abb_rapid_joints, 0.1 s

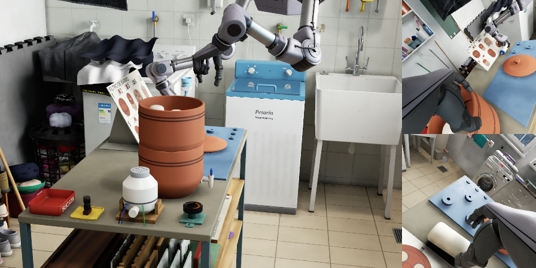R joints 18 0 64 15 -104 -148, 407 -253 83, 16 -7 -98, -84 52 -17, 66, tips 15 6 125, 24 87 126, 5 87 126, -11 40 66, -27 38 59. L joints 22 33 102 65 -96 -42, 514 348 373, 0 0 -100, -51 86 0, 36, tips 15 -11 124, 24 -81 126, 5 -43 74, -11 -40 66, -27 -37 60. Torso joints 743. Base. Camera 1310 2031 754, -40 -87 -29, -91 41 2
T_ROB_R: MoveAbsJ [17.6,-0.2,63.6,15.3,-103.6,-148.2], vmax, fine, tool0;
T_ROB_R: g_MoveTo 66.2;
T_ROB_R: Set_thumb [15.4,6.3,124.6];
T_ROB_R: Set_index [24.2,87.5,125.5];
T_ROB_R: Set_middle [5.0,87.5,125.7];
T_ROB_R: Set_ring [-11.3,40.0,66.0];
T_ROB_R: Set_little [-27.0,37.6,59.3];
T_ROB_L: MoveAbsJ [21.8,33.5,102.2,65.4,-95.7,-42.1], vmax, fine, tool0;
T_ROB_L: g_MoveTo 35.8;
T_ROB_L: Set_thumb [15.3,-11.4,124.3];
T_ROB_L: Set_index [23.6,-81.4,125.5];
T_ROB_L: Set_middle [5.0,-43.0,73.7];
T_ROB_L: Set_ring [-11.3,-39.8,65.6];
T_ROB_L: Set_little [-27.0,-37.3,59.6];
Set_torso [743.3];
Set_base [0.0,0.0,0.0];

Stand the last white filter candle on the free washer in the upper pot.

T_ROB_R: MoveAbsJ [18.2,-0.2,61.7,15.2,-102.2,-148.1], vmax, fine, tool0;
T_ROB_R: g_MoveTo 65.9;
T_ROB_R: Set_thumb [15.4,5.8,124.6];
T_ROB_R: Set_index [24.3,87.3,125.5];
T_ROB_R: Set_middle [5.0,87.6,125.7];
T_ROB_R: Set_ring [-11.3,39.9,65.9];
T_ROB_R: Set_little [-27.2,37.4,59.2];
T_ROB_L: g_MoveTo 36.1;
T_ROB_L: Set_thumb [15.3,-11.5,124.3];
T_ROB_L: Set_index [24.1,-82.0,125.5];
T_ROB_L: Set_middle [5.0,-43.0,73.8];
T_ROB_L: Set_ring [-11.5,-40.0,65.2];
